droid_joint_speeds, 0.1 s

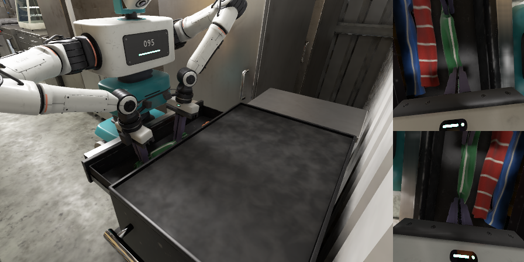R joints 97 58 -124 141 -105 59 -7, 253 -169 875, -6 19 -98, 100 0 -6, 5. L joints 118 3 -135 129 -93 28 26, 251 11 875, -7 -19 -98, -100 0 7, 5. Torso joints 402. Base. Camera 780 -538 1382, -52 67 -53, 79 61 0

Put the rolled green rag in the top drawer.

[0.00, 0.03, 0.00, -0.01, -0.02, -0.01, -0.03, 1.00, 0.01, -0.01, -0.01, -0.01, -0.07, 0.01, 0.05, 1.00, 0.000, 0.000, 0.000, 0.00]
